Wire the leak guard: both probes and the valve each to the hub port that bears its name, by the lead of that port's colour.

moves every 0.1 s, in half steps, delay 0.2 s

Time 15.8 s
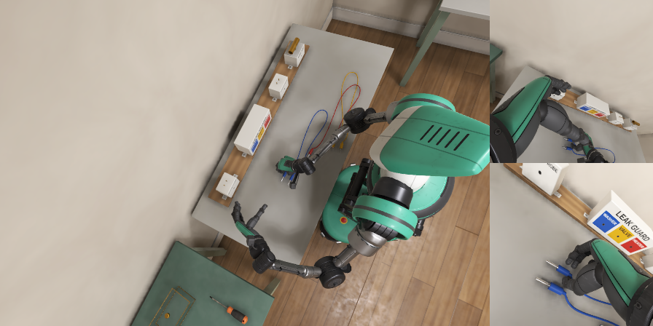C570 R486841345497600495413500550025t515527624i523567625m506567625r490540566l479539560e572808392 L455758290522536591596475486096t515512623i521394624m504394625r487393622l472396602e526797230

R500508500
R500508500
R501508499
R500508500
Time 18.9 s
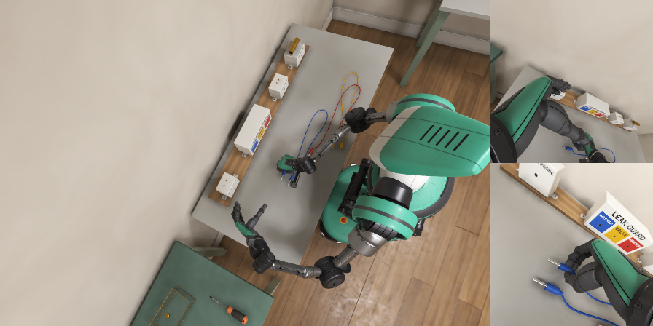C570 R486838347494600495414498552007t516539622i523562625m506560623r490542556l478541551e573808393 L455758290522535591596475486096t515512623i521394624m504394625r487393622l472396602e526797230

R547470625497552534500e571510564
R548470629494554531500e576508557
R548474632488552525500e576506549
R547480633483550520500e574502545
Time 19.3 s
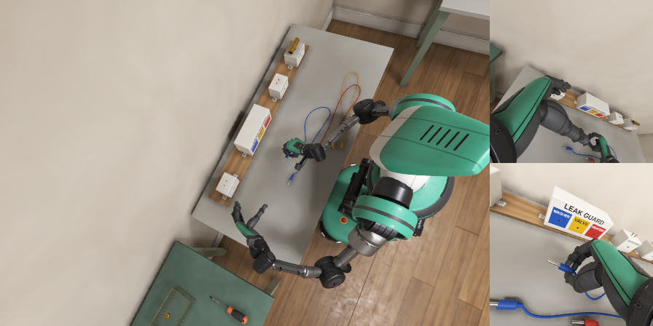C570 R495829372470595498441483579007t515538622i523562624m506560623r490543556l478542551e590811408 L455758290522536591596475486096t515512623i521394624m504394625r487393622l472396602e526797230

R547486636477548514500e573496540
R545492638470546510500e569492536
R545496638463544505500e565488532
R545500638458540500500e555488527
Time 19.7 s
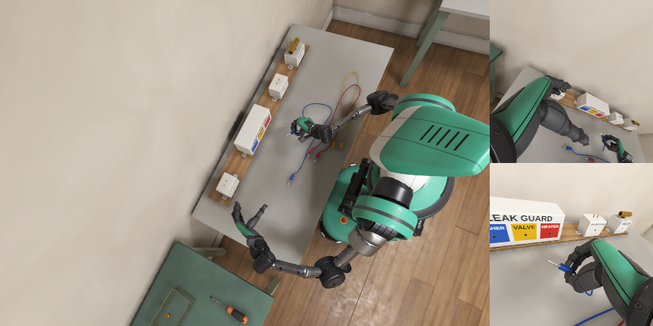C570 R503825397458591499470487594007t515538622i523562624m506560623r490543556l478542551e601811415 L455758290522535591596475486096t515512623i521394624m504394625r487393622l472396602e526797230

R544502636452538497500e545486523
R542506629451534495500e532486519
R537506618452530494500e520486514
R531506598460524494500
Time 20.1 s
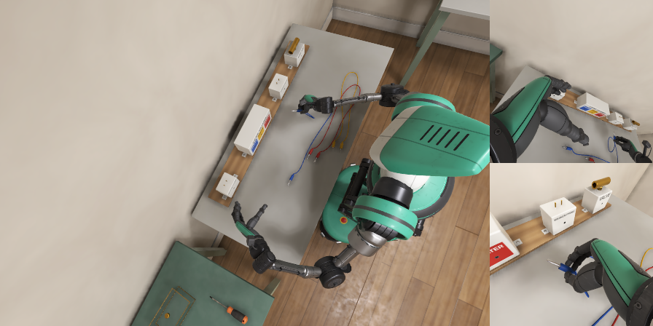C570 R512825425455588484499517598007t515538622i523562624m506560623r490543556l478542551e614809421 L455758290522535591596475486096t515512623i521394624m504394625r487393622l472396602e526797230

R525504577469518497500
R516504551480512497500
R510502530489508497500
R504500513496504499500
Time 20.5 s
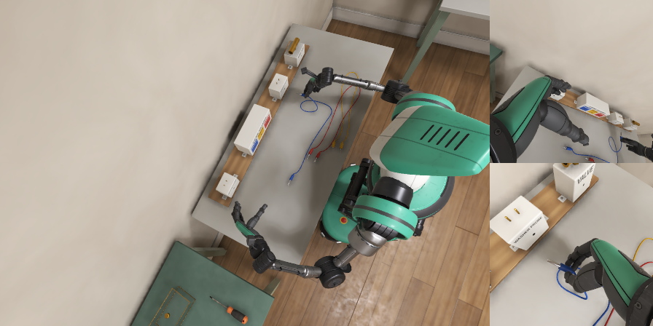C570 R519826445453582466516546588007t515538622i523562624m506560623r490543556l478542551e616806423 L455758290522536591596475486096t515512623i521394624m504394625r487393622l472396602e526797230

hold
R500500500
hold
hold
